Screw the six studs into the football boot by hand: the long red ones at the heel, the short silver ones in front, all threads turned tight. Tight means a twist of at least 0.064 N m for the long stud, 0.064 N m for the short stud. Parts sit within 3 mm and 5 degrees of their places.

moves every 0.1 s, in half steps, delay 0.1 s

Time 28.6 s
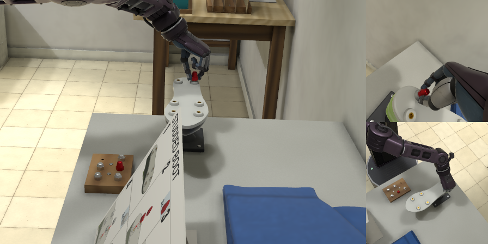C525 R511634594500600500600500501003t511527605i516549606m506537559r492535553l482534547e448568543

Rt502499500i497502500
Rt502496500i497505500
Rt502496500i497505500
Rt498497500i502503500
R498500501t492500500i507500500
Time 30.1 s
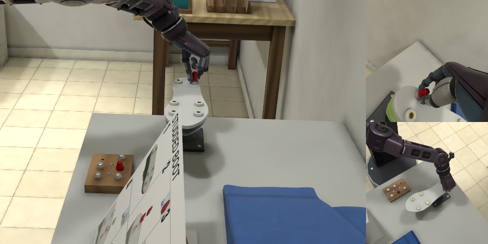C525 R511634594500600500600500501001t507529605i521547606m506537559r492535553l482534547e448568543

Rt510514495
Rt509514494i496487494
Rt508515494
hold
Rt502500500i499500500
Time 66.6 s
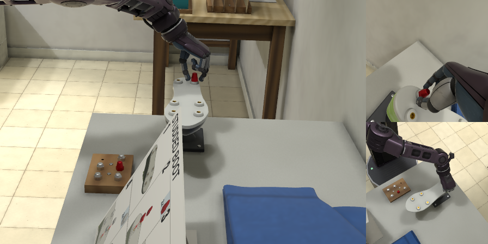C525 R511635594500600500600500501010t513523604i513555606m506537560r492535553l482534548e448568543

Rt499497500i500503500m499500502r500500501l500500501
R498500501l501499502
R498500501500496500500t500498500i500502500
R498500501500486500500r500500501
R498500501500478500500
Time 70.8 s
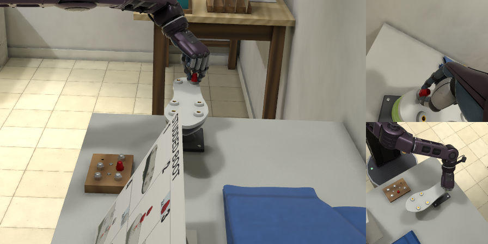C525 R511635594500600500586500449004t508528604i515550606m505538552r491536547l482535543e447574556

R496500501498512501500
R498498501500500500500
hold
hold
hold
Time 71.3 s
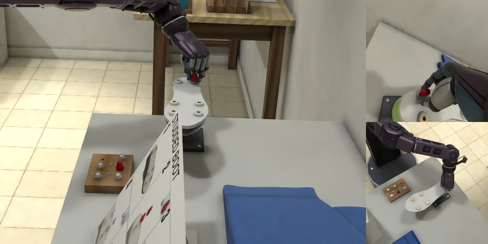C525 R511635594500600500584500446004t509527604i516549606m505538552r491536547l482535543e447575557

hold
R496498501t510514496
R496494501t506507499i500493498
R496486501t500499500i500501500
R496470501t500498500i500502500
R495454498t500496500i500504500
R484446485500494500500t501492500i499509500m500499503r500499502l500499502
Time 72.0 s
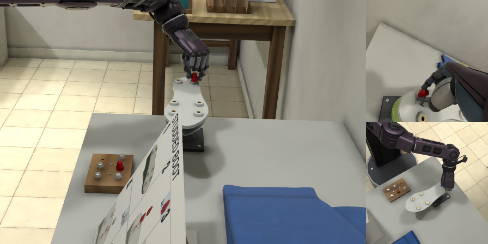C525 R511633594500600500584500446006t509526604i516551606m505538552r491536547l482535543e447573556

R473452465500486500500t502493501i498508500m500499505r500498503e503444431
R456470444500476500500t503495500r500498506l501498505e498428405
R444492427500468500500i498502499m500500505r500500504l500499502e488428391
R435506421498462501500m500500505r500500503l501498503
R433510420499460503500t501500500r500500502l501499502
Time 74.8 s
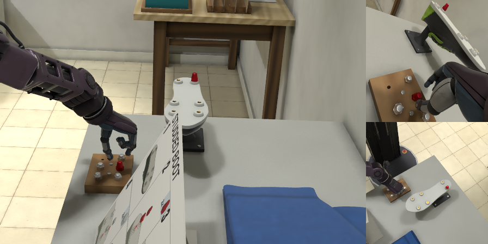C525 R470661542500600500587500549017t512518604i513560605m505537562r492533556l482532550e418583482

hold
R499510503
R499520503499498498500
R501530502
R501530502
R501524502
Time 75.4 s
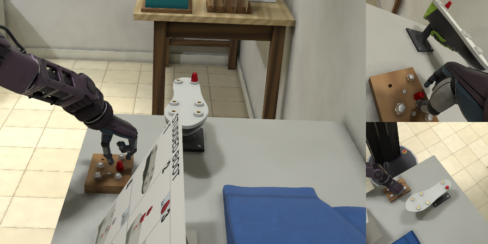C525 R470665542500600500587500550017t512518604i513560605m505537562r492533556l482532550e419585483

R499514503500498500500
R498506501
hold
hold
Rt500503500i500498500
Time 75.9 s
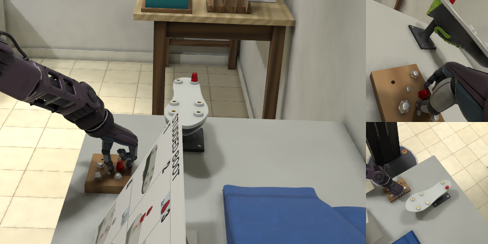C525 R470668542500600500586500551017t512519604i513560605m505537562r492533556l482532550e419587484

Rt501507499i501493499m500500498r500500498l500501499
Rt501510498i501491498m500500497l501500498
Rt501507499i501493499r500500497
R499500503t499494501i499505501m500500502r500500501l500500501
Rt499491502i499508502m500500502
Rt499491501
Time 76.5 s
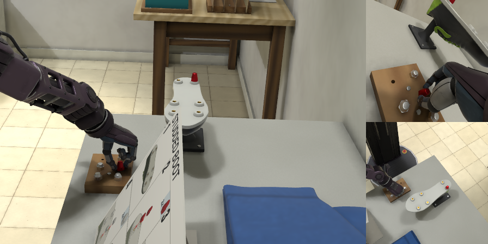C525 R470669542500600500586500551007t513526603i514554604m505537560r492533553l483533548e419587484

Rt500493501i499505501m500500501
R500502500t500506500i499496500
Rt500507500
Ri500494500
Rt500507500i501494500
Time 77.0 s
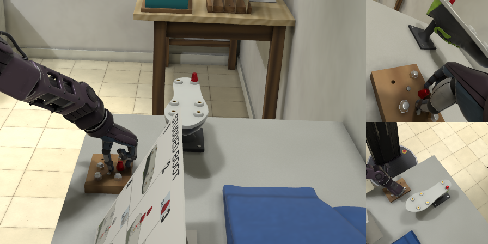C525 R470668542500600500586500551014t512520605i512557606m506537562r492533555l482533550e419587484

Rt500507500i501494500
Ri501494500
Rt500508499i500494500
Rt500509499i500499500
Rt501507498i501495498
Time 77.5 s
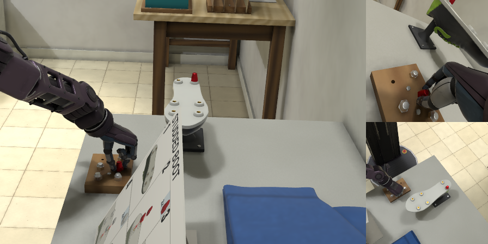C525 R470668542500600500586500551006t512525606i513551606m506537562r492533555l482533550e419587484

Rt501511496i501491496m500500498r500501498l500500499
Rt501512496i502488496m500500497r500500497l501500498
hold
Ri502490497m500500497r500500498l501500498
Rm500500497r500500498l500500498
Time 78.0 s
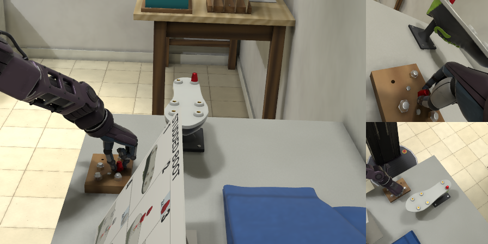C525 R470668542500600500586500551005t512526605i513549606m506537560r492534553l483533548e419587484

Rr500500498
hold
Rm500500497r500500498l500500498
R499500503
R499492503
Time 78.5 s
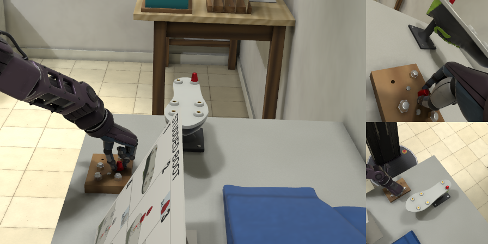C525 R470668542500600500586500551005t512526605i514549606m506537556r492533550l482533545e419587484

R499478503m500500498r500501498l500501498
R499454503500504500500
R501434504500508500500
R505412513500514500500
R511398524500518500500t502512497m500501499r499501499l500501499
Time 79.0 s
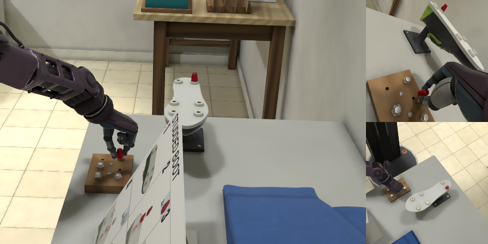C525 R471659542500600500588500548004t512526605i514550606m506537553r492534548l482534543e418583482

R520394537500520500500
R527400550500520500500
R533408562498520501500e547446542
R539414571498520501500
R545430582500520500500
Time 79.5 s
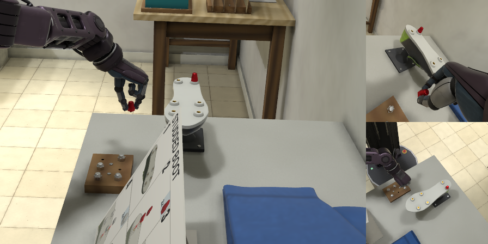C525 R477634553500600500595500532005t512527605i514550606m506538553r491535547l482535542e424572486

R549448589500520500500
R554468595500520500500
R558482600499522498500
R556492601499522498500
R556498601499520498500
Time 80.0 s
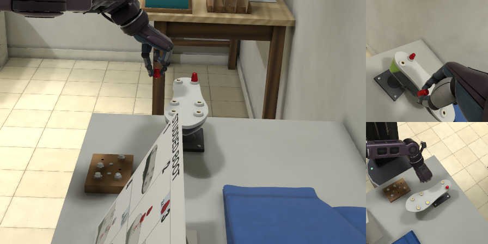C525 R490624576500600500599500514005t512527605i514550606m506538553r491535547l482535542e439565508

R549504589499520498500
R539508573501518497500
R526514548
R515518529t503511497r500501500
R506516511
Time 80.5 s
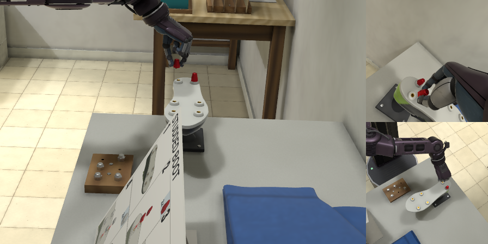C525 R500626594500600500600500501005t512527605i514550606m506538553r491535547l482535542e447568532

R501508504500500500500
hold
hold
hold
R500512500
R501524497
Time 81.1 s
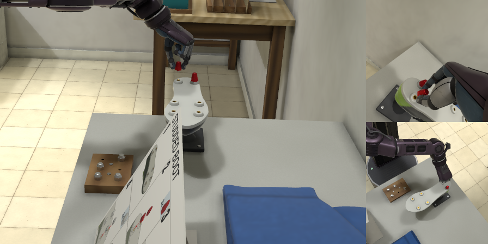C525 R501628594500600500600500501005t514526605i514550606m506538553r491536547l482535542e447569534

R501528497
R500522500
R499514503
R497508503
hold
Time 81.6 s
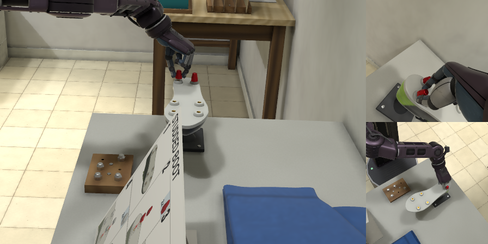C525 R502633594500600500600500501005t514526605i514549606m506538553r491536547l482535542e448573535

hold
R497502503t500506498i500495498
Rt499500500i500499500
R495504504t500498500i500502500
Rt500496500i500504500
Rt501492499i500508499m500500502r500500501l500500501
Rt500495499i500508499m500497504r500497503l501498504
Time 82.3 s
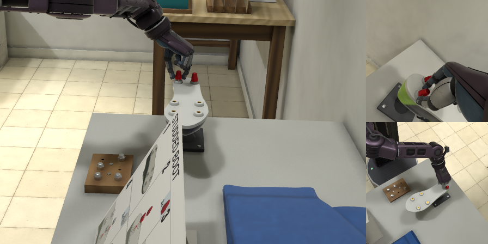C525 R501634594500600500600500501008t513524605i513552606m506538553r491536547l482535542e448573535

Rt499498500i499505500m500499505r500498505l500499503
Rt499501500i499501500m500500505r500499503l501499505
Rt499506500i499496500m499501506r500500506l500499505
Rt500507500i500495500
Ri500495500
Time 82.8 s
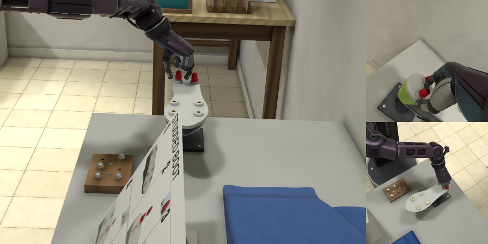C525 R501634594500600500600500501014t513521605i513558605m506537559r491534552l482533548e448573535

R498498501t500505500i501495500r500500501
Rt500505500i501495500m500500501
Rt499500500i501495500
Rt500502499i500499499
Rt500507498i500494498m500500499r500500499l501500499
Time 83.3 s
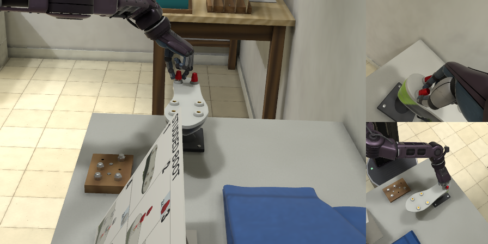C525 R501634594500600500600500501006t513526605i514552606m505537562r491534556l482532550e448573535

Rt501513496i501490497m500500497r500500497l501500498
Rt501516495i502488496
Ri502488496m500500497l501500498
Ri502487495m500500497r500500498l501500498
Rr500500498
Rm500500497r500500498l500500498
Ri502488496r500500498l500500498
hold
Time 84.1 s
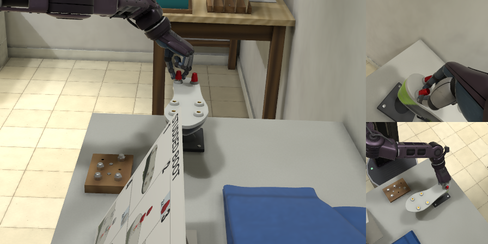C525 R501634594500600500600500501004t513527605i513550605m505537557r492533551l483533546e448573535

Rm500500498r500500498l500501498
hold
hold
Rm500500498r500501499l500501499
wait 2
Rt501507498i501493498m500500502r500499501l500499501
Rt500496500i500504500m500500503r500499502l500499502
Rt499495500i501505500m500500504r500499503
Rt495497500i505503500r500500503l501500502
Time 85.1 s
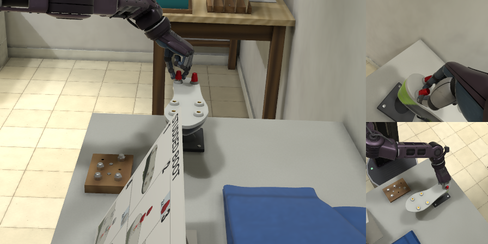C525 R501634594500600500600500501005t513527605i513551605m505537555r492533549l482533544e448573535

Rt491501500i509499500m500500502
Rt489505500i510496500r500500502l501500502
Rt493506500i507494500m500500501
Rt500509500i501492499m500500501
Rt507512499i495488497r500500501
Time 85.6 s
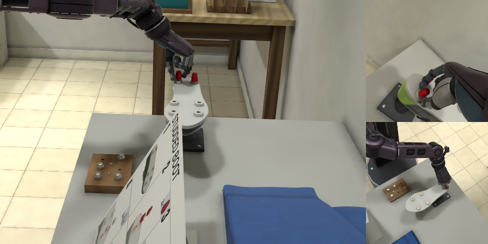C525 R501634594500600500600500501004t502527605i524551605m505537558r492533553l483533547e448573535

Rt511514497i493486495m500500501
Rt513509498i495490496m500500501l500500501
Ri496491496
Rt512510498i496490496m500500501
Rt511511496i496489495
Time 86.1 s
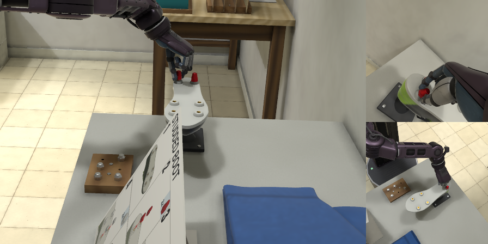C525 R501634594500600500600500501000t506530605i521547605m505537559r492533554l482533548e448573535

Rt510513496r500500501
Rt510514494i497488494
Ri497487494
Rt509516494
Ri499486495
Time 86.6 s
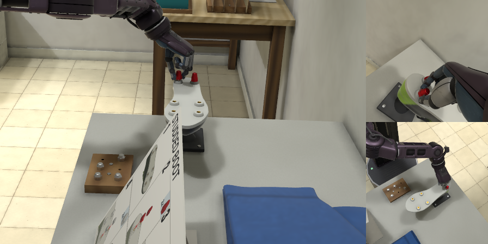C525 R501634594500600500600500501003t510528605i517549605m505537560r492533554l482533548e448573535

Rt503500500i498502500
Rt502496500i498505500
Ri498505500
Rt497497500i502503500
Rt492500500i507500500
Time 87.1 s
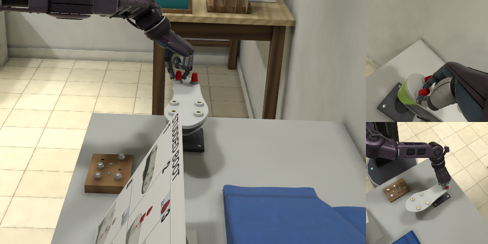C525 R501634594500600500600500501008t514525605i513554605m505537560r492533554l482533548e448573535

Rt488503500i511496500
Rt489506500i510495500
Rt496508499i504493499
Rt505511498i497490497
Rt511514497i493486495
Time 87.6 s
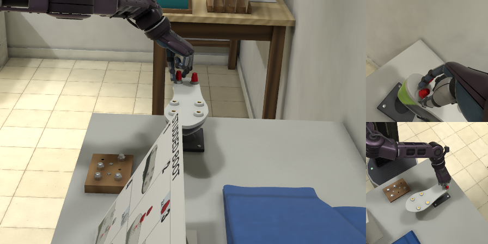C525 R501634594500600500600500501003t501528605i525550605m505537560r492533554l482533548e448573535

Rt513509499i494489497
Rt512508499i496491497
Rt512509498
Rt511511496i497489495
Rt511512496i496489495
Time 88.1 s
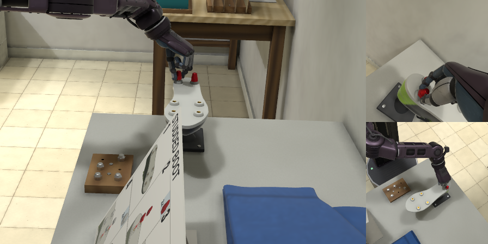C525 R501634594500600500600500501000t506529605i521548606m505537560r492533554l482533548e448573535

Rt510513495i496488494
Rt510514495
Rt509515494i498487494
hold
Rt503500500i496501500
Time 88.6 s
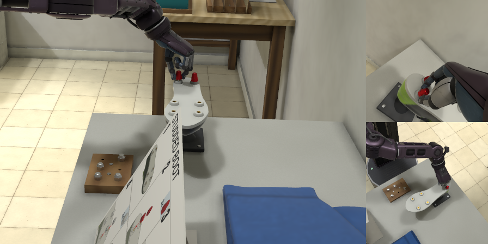C525 R501634594500600500600500501003t511528605i516550605m505537560r492533554l482533548e448573535

Rt502498500i498503500
Rt502496500i499505500
Rt500497500i501504500
Rt494498500i505502500
Rt489502500i509498500
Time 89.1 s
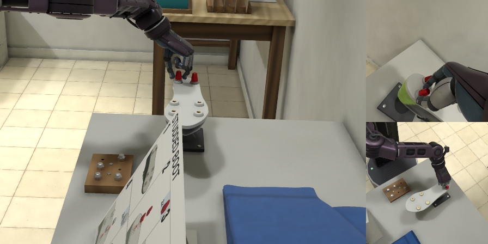C525 R501634594500600500600500501009t514524605i513554605m505537560r492533554l482533548e448573535

Rt488505500i511495500
Rt493507500i507494500
Rt502510499i500491498
Rt509513498i494487496
Rt511514497i493486495
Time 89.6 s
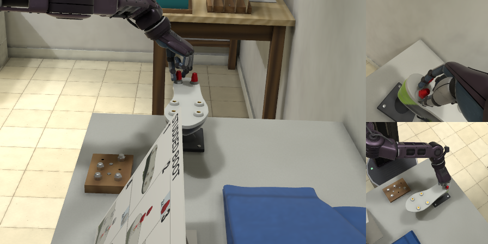C525 R501634594500600500600500501001t502530605i524549605m505537560r492533554l482533548e448573535

Rt512509498i495490497
Rt512509498
Rt512510497i497490496
Rt511512496i497489495
Rt510513495i496488494
